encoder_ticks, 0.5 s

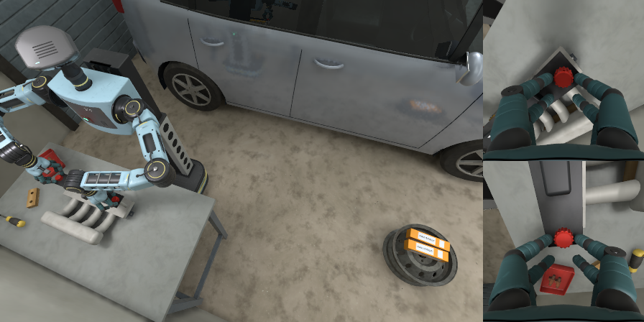R joints 86 60 -92 128 -95 87 -105, 374 -189 975, 0 0 -100, 99 -12 0, 31, tips 18 -23 131, 19 24 131, -19 22 131, -19 -22 131. L joints 78 49 -83 121 -98 92 117, 396 146 975, 0 0 -100, 70 72 0, 29, tips 19 23 131, 19 -23 131, -19 -23 131, -19 23 131. Torso joints 738. Base. Camera 501 870 1950, -42 -21 -88, -33 94 -6
3025,2733,1005,3501,969,3038,851,31,18,-23,131,19,24,131,-19,22,131,-19,-22,131,2934,2607,1105,3420,932,3096,3376,29,19,23,131,19,-23,131,-19,-23,131,-19,23,131,738,0,0,2048

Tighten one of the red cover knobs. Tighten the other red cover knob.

3022,2703,1004,3459,965,3035,256,9,18,-17,130,19,15,130,-19,14,130,-19,-15,130,2909,2630,1127,3413,921,3101,3925,10,19,13,129,19,-11,128,-19,-10,128,-19,9,128,742,0,0,2048
